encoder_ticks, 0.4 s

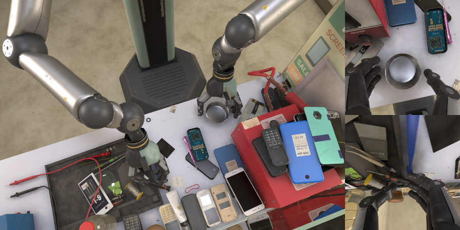R joints 43 36 -47 89 -59 -51 12, 676 -218 44, 54 1 -84, 0 100 1, 24, tips 0 -22 145, 23 19 146, 0 20 147, -23 20 147. L joints 84 24 -109 104 -60 -29 -119, 532 57 30, 34 -9 -93, -26 -97 0, 97, tips 0 58 145, 23 -57 146, 0 -57 146, -23 -57 146. Torso joints 710. Camera 784 -180 772, -36 11 -93, 32 95 -1
2543,2459,1516,3056,1377,1463,2183,24,0,-22,145,23,19,146,0,20,147,-23,20,147,3009,2324,806,3236,1362,1719,691,97,0,58,145,23,-57,146,0,-57,146,-23,-57,146,710

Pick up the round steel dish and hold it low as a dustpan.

2527,2471,1517,3086,1370,1453,2200,24,0,-22,145,23,22,148,0,20,147,-23,20,147,3009,2323,807,3236,1360,1720,692,83,0,49,145,23,-49,146,0,-49,146,-23,-49,146,710
